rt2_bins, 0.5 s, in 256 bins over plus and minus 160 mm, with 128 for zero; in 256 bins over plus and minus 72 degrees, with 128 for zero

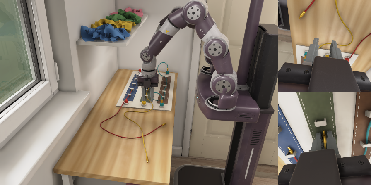R 425 -202 24, 0 0 -100, -100 1 0, 14. L 392 125 129, 0 0 -100, 100 -1 0, 30. Base. Camera 271 1200 713, 13 -88 -46, -99 -15 0

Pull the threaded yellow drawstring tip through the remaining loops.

0 128 131 129 127 128 128 254 128 128 128 128 128 128 174 128 128 128
